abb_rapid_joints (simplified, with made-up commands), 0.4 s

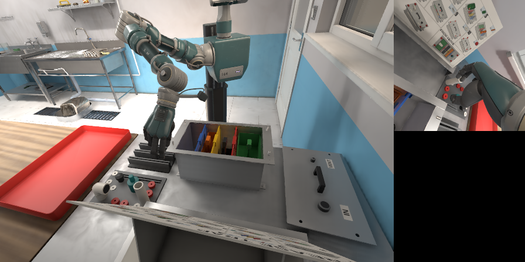R joints -32 128 18 102 77 -58 69, 550 -412 210, -11 -17 -98, 87 -50 -1, 46, tips 15 17 124, 24 78 126, 6 77 126, -10 40 66, -22 39 60. Torso joints 654. Base. Camera 1012 -395 587, -80 17 -58, 26 96 -9
MoveAbsJ [-31.9,127.6,17.9,101.7,76.8,-58.0,68.6], v10, fine, tool0;
g_MoveTo 46.0;
Set_thumb [15.0,16.7,124.4];
Set_index [23.7,78.1,125.5];
Set_middle [6.3,77.4,125.5];
Set_ring [-9.6,40.4,65.7];
Set_little [-21.6,39.3,59.5];
Set_torso [653.7];
Set_base [0.0,0.0,0.0];

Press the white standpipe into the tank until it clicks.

MoveAbsJ [-42.9,128.8,17.9,85.3,76.6,-51.1,57.7], v300, fine, tool0;
g_MoveTo 32.8;
Set_thumb [15.9,27.8,122.9];
Set_index [23.6,70.6,125.0];
Set_middle [6.2,70.0,124.0];
Set_ring [-9.6,40.4,63.7];
Set_little [-21.0,39.3,57.1];
Set_base [0.0,-0.2,0.0];
